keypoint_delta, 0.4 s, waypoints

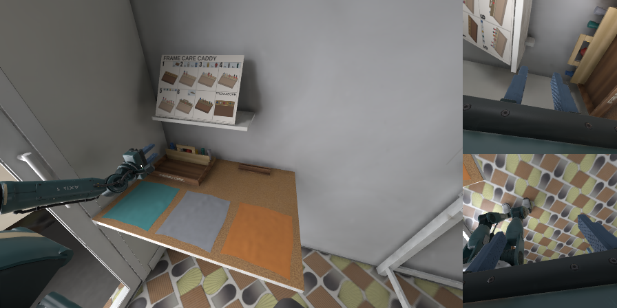R 404 296 17, -1 100 0, 95 1 -31, 110. L -336 349 560, 17 0 98, 0 100 0, 36. Base. Head 18 33. Camera 628, 0 55 84, 100 0 0

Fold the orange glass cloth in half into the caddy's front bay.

R500499500 L537489524517473501469483500
